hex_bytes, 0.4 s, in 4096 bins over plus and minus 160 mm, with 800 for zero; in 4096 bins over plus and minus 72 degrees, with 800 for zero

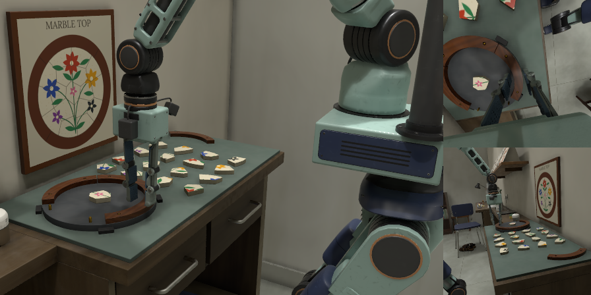R -151 404 929, -1 100 0, 89 1 -45, 33. Base. Camera 468, 1 31 95, 100 -4 0

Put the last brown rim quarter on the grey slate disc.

B7B6DB7938037FF6CFB71800800800
